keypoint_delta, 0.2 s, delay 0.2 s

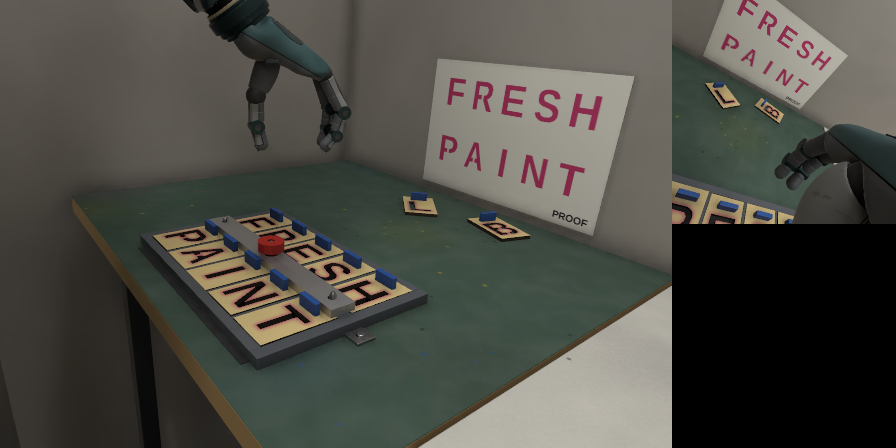R -44 116 579, 0 100 9, 97 -2 26, 60, tips 15 9 124, 24 84 126, 6 84 125. Base. Camera 285, 2 36 93, 100 -5 0

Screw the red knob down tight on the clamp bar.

R508471517499498466500502490t500500500i500500500m500500500 B500500500
